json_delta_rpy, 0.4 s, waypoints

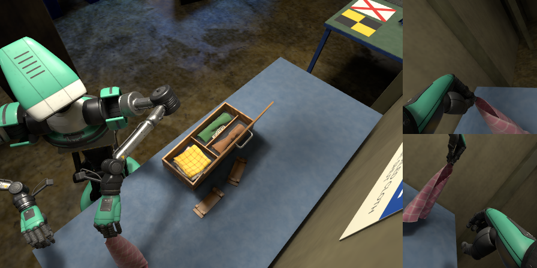R 523 -97 1026, 58 23 -78, 72 30 62, 35, tips 15 22 124, 21 72 126, 4 72 125, -13 72 121, -28 75 110. L 603 149 1176, 37 -10 -93, -89 25 -38, 0, tips 14 -46 123, 23 -48 125, 4 -46 125, -12 -47 122, -27 -49 109. Base. Camera 884 379 2069, -55 15 -82, 24 97 2

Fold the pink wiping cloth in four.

{"right": {"position": {"x": 0.5, "y": 0.5, "z": -0.1}, "thumb": {"thumb_x": 0.1, "thumb_y": -0.2, "thumb_z": 0.0}, "index": {"index_x": 0.0, "index_y": 0.1, "index_z": 0.0}, "middle": {"middle_x": 0.0, "middle_y": 0.1, "middle_z": 0.0}, "ring": {"ring_x": 0.0, "ring_y": -0.4, "ring_z": 0.0}, "little": {"little_x": 0.0, "little_y": 0.2, "little_z": 0.0}}, "left": {"position": {"x": 0.1, "y": 0.4, "z": 0.2}, "thumb": {"thumb_x": 3.6, "thumb_y": -14.9, "thumb_z": -6.6}, "index": {"index_x": -3.0, "index_y": 11.5, "index_z": -4.5}, "middle": {"middle_x": 0.7, "middle_y": 5.1, "middle_z": -2.0}, "ring": {"ring_x": 0.0, "ring_y": -0.7, "ring_z": 0.0}, "little": {"little_x": -0.1, "little_y": 0.1, "little_z": 0.0}}}
